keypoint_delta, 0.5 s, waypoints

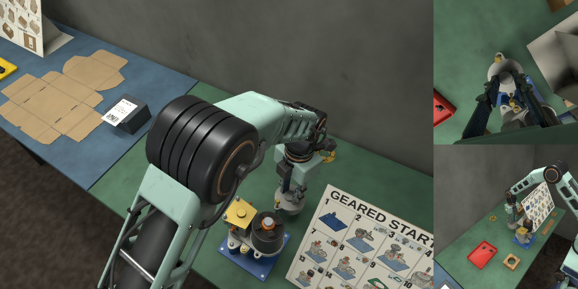R 126 760 409, -1 100 -1, 58 -1 -82, 31. Base. Camera 1719, -8 79 61, 100 10 0

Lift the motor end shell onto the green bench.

R500550499506500494495500510 B500500500
